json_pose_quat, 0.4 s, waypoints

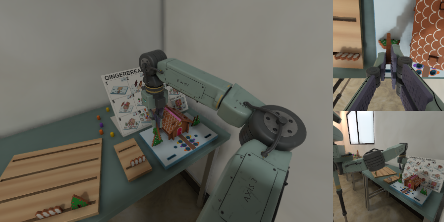R 720 -89 142, 0 1 -100, 37 -93 -1, 7. Base. Camera 242 -20 539, 80 -19 -57, -23 -97 0
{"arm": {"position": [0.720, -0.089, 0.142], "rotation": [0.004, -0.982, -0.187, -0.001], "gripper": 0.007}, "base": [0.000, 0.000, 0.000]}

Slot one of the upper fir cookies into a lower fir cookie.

{"arm": {"position": [0.720, -0.089, 0.122], "rotation": [0.001, -0.982, -0.191, 0.000], "gripper": 0.000}}
